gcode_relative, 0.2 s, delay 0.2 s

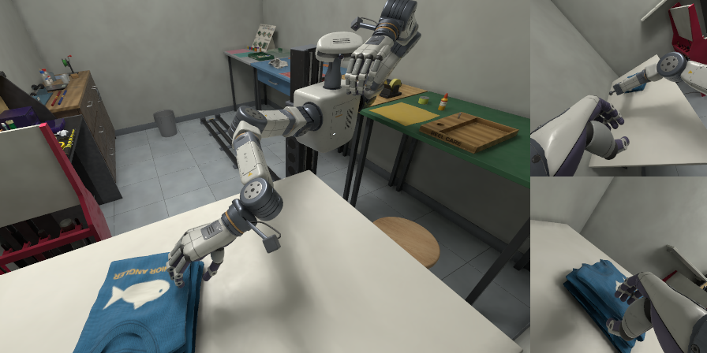R 424 -863 880, -9 -39 -92, -19 -90 40, 40, tips 14 19 124, 21 74 125, 4 75 125, -13 75 122, -28 77 109. L 370 -306 1143, 5 -25 -97, -13 96 -25, 22, tips 15 -28 124, 21 -66 125, 4 -65 125, -13 -67 121, -28 -68 109. Base. Camera 777 -917 1362, -66 48 -58, 61 79 -5

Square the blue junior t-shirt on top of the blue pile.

T1 G91 G1 X1.8 Y12.3 Z1.7 A0.9 B-0.2 C2.8 S40.5
T2 G91 G1 X0.0 Y0.0 Z0.0 A0.0 B0.0 C0.0 S22.9
